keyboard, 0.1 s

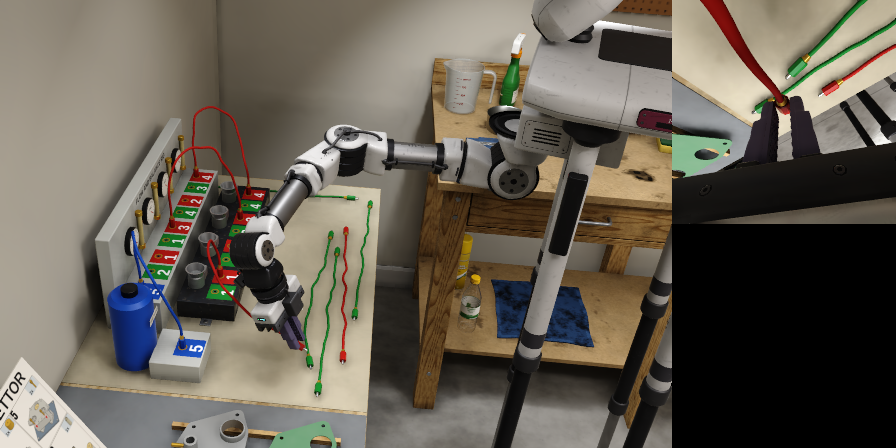R -25 1000 1105, 38 93 -1, 40 -16 90, 13. Base. Camera 1087, 3 55 84, 100 -5 0

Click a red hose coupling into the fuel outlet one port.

> a10 r19 w4 i2 e1 j3 x13
